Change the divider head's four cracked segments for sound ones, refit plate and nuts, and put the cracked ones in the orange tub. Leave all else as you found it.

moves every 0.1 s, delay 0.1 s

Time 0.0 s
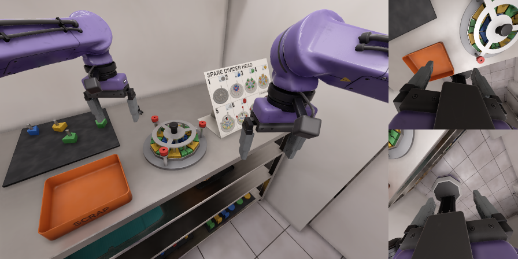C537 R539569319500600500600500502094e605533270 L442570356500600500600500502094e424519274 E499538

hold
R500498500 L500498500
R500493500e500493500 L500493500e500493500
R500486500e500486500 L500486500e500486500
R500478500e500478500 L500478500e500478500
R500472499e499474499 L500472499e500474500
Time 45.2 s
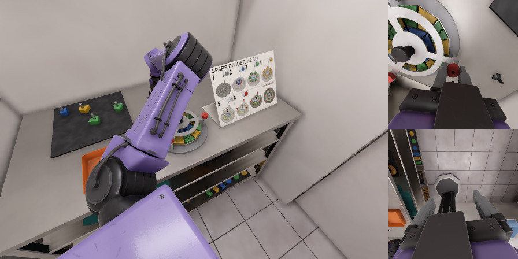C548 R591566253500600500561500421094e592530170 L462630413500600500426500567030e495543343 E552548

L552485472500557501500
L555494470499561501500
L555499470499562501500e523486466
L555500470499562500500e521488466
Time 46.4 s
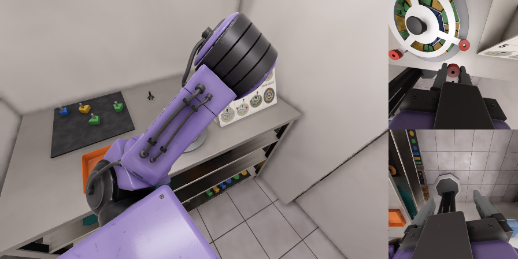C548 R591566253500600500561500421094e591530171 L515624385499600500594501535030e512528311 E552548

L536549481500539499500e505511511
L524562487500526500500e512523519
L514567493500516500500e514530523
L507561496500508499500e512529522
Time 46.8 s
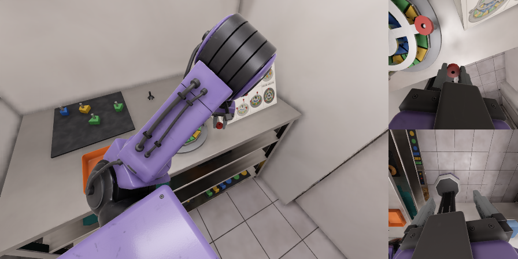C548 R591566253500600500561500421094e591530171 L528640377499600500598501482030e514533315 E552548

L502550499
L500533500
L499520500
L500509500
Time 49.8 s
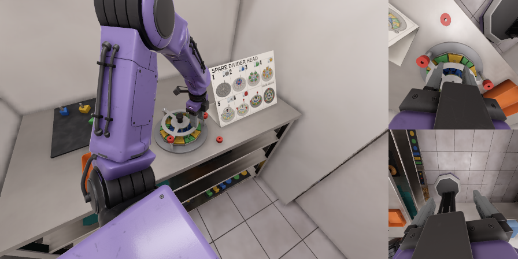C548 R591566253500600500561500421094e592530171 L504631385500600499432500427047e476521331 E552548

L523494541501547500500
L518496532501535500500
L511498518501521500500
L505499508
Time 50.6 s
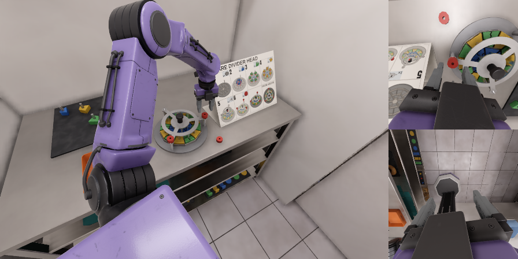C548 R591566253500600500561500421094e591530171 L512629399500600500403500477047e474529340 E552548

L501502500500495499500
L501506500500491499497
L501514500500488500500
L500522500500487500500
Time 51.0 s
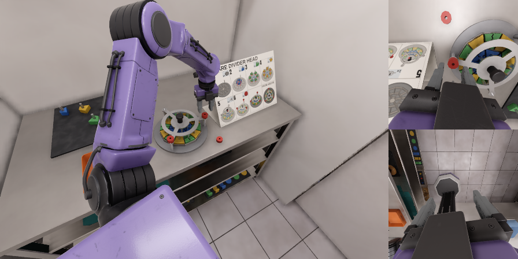C548 R591566253500600500561500421094e591530171 L512631400500600500405500469044e475529340 E552548

L500525500
L500523500500495500500
L500516500
L500510500
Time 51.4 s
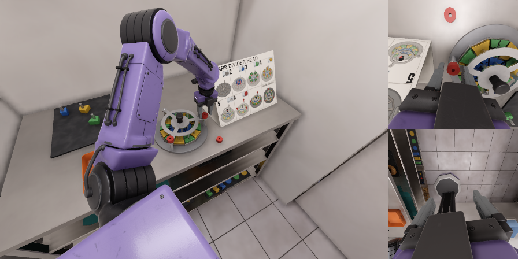C548 R591566253500600500561500421094e591530171 L512639399500600500408500461044e478532342 E552548

hold
hold
hold
L500500499500500500460
L500500499500500500460
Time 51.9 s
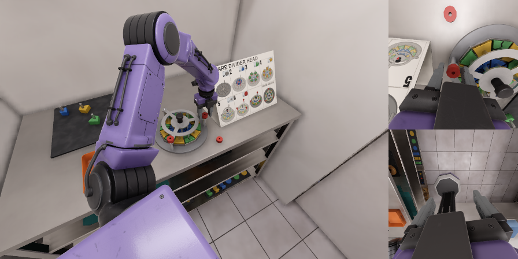C548 R591566253500600500561500421094e591530171 L512640400500600500408500461044e478533343 E552548

L500500500500500500461
hold
hold
hold
L500499500500477500500
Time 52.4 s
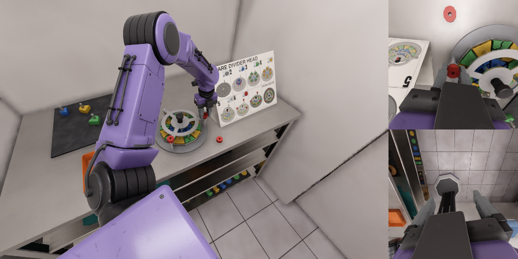C548 R591566253500600500561500421094e591530171 L512640400500600500408500461030e478533343 E552548

L500499500500454500500e521496491
L500499500500436500500
L500499500500430500500
L500499500500429500500
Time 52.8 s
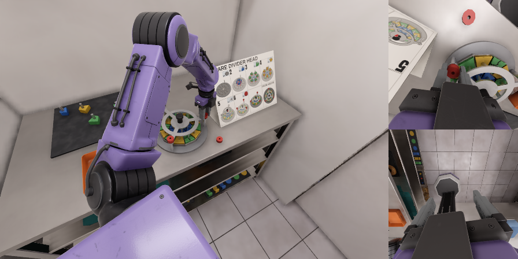C548 R591566253500600500561500421094e591530171 L512640399500600500446500416030e485532340 E552548

L500499500500429500500
L500499500500430500500
L500499500500430501500e529505488
L500499500500429501500
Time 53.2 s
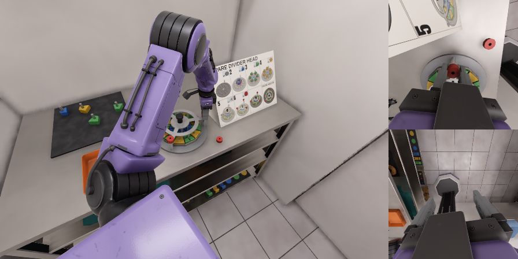C548 R591566253500600500561500421094e591530171 L512640399501600500525500403030e493533336 E552548

L500499500500429501500
L500499500500429500500
L500499500500429500500
L500499500500429500500e521509491
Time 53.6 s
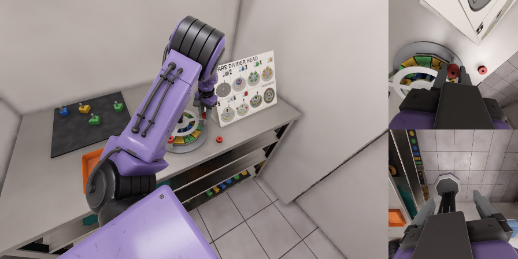C548 R591566253500600500561500421094e591530171 L512640399500600500589500453030e501535332 E552548

L500499500500429500500
L500499500500430500500
L500499500500430500500
L500499500500429500500e516510493
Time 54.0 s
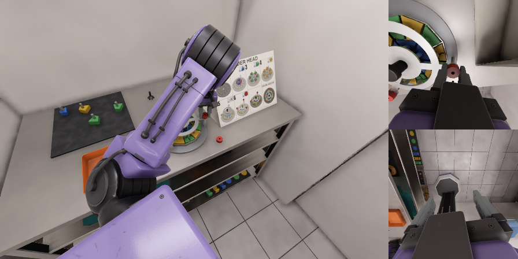C548 R591566253500600500561500421094e591530171 L512640399500600500594500533030e507538330 E552548

L500499500500429500500
L500499500500429500500
L500499500500429500500e512509494
L500499500500429500500
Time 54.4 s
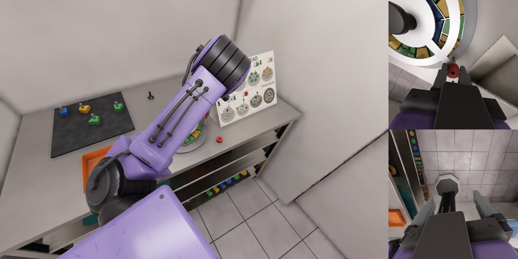C548 R591566253500600500561500421094e591530171 L512640399500600500540500592030e512541328 E552548

L500499500500433500500
L500499500500452500500
L500499500500474500500
hold
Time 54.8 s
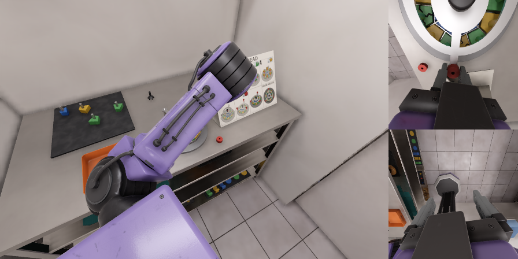C548 R591566253500600500561500421094e591530171 L512640399500600500480500598030e514543327 E552548

hold
hold
hold
L500499500500500500510
hold
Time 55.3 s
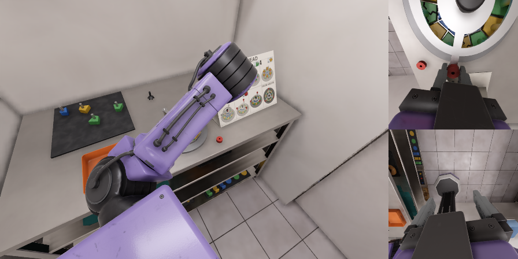C548 R591566253500600500561500421094e591530171 L512639399500600500478500597035e514543327 E552548

hold
hold
L500500500500512500500e501501500
L500500500500534500500
L500500500500555500500
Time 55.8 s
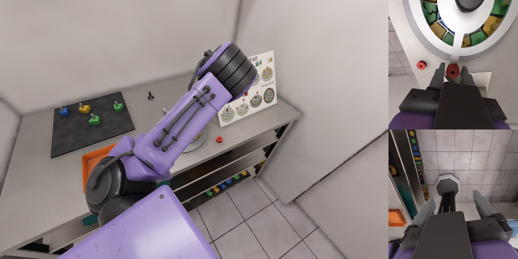C548 R591566253500600500561500421094e591530171 L512639400500600500484500599040e514543327 E552548

L500500500500567500500e491493504
L500500500500570500500
L500500500500571500500
L500500500500571500500
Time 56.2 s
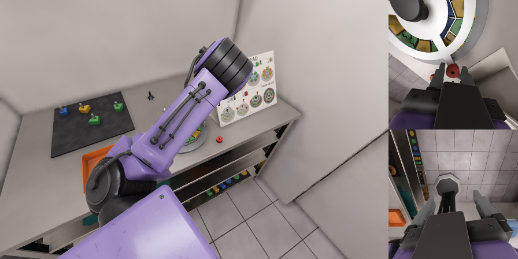C548 R591566253500600500561500421094e591530171 L512639400500600500555500583040e511540328 E552548

L500500499500571500500e488492505
L500500499500571500500
L500499500500571500500
L500499500500571500500
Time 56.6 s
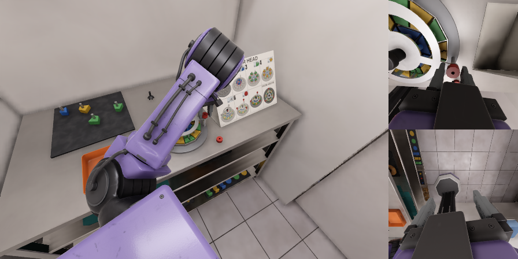C548 R591566253500600500561500421094e591530171 L512639399500600500597500526040e507538330 E552548

L500500500500571500500
L500500500500570500500e483493508
L500500500500570500500
L500500500500570500500
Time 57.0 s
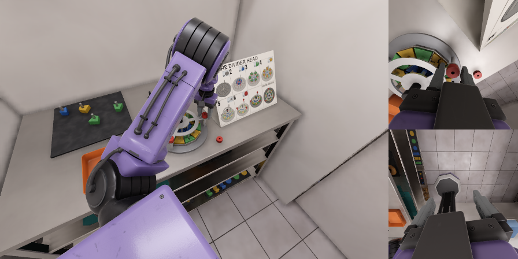C548 R591566253500600500561500421094e591530171 L512639399500600500579500438040e500534333 E552548

L500500500500571500500
L500499500501571500500
L500499500501571500500
L500500500500571500500e476497509
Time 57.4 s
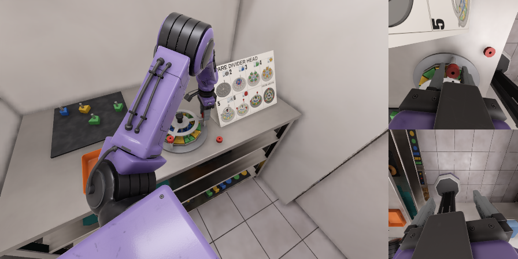C548 R591566253500600500561500421094e591530171 L512639400500600500508500400040e491532337 E552548

L500500500500571500500
L500500500500571500500
L500500500500570500500
L500500500500558500500
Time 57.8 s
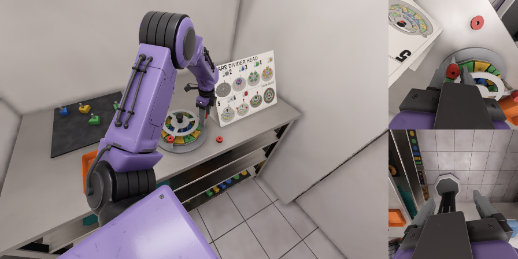C548 R591566253500600500561500421094e591530171 L512639400500600500432500427040e482532341 E552548

L500500500500536500500
hold
hold
hold
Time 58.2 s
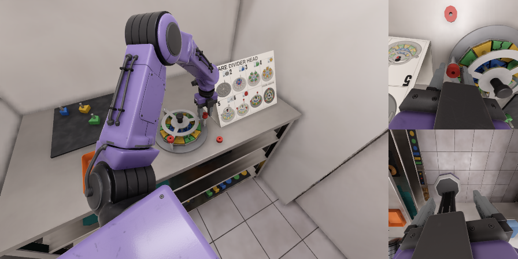C548 R591566253500600500561500421094e592530171 L512639400500600500408500461040e479533342 E552548

hold
L499500500500500500460
hold
hold
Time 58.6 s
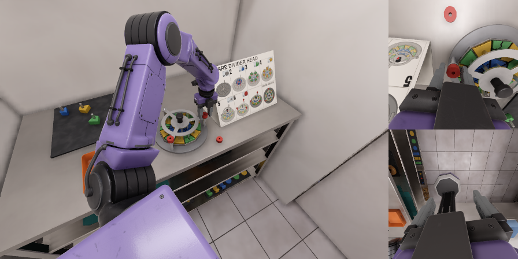C548 R591566253500600500561500421094e591530171 L512639400500600500408500461031e479533342 E552548

hold
L500500500500488500500
L500500500500466500500
L500499500500445500500e525496489
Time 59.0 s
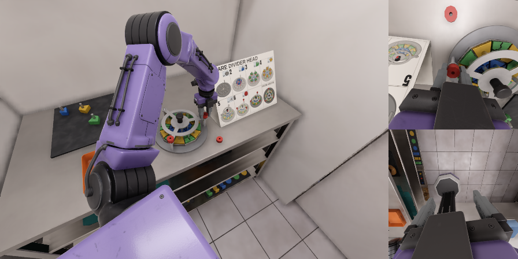C548 R591566253500600500561500421094e591530171 L512639400500600500414500450031e480533342 E552548

L500499500500433500500
L500499500501430500500
L500499500501429500500
L500499500500430501500
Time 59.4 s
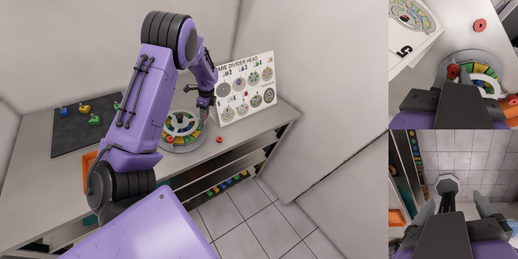C548 R591566253500600500561500421094e591530171 L512639399500600500475500403031e489532338 E552548

L500499500500429500500
L500499500500429501500
L500499500500429501500e527507488
L500499500500430501500
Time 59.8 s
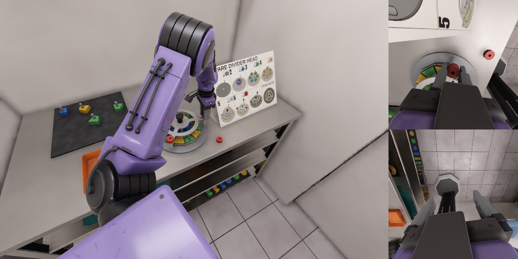C548 R591566253500600500561500421094e591530171 L512639399500600500554500416031e497533334 E552548

L500499500500430500500
L500499500500429500500
L500499500500429500500
L500499500500429500500e520510491
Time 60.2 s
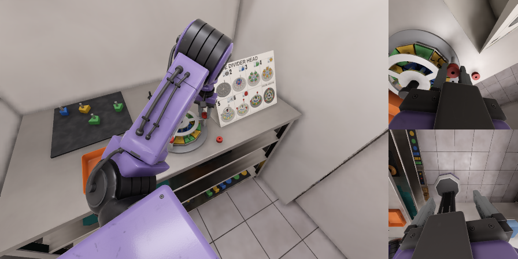C548 R591566253500600500561500421094e591530171 L512639399500600500596500472031e503535332 E552548

L500499500500429500500
L500499500500429500500
L500499500500429500500
L500499500500430500500
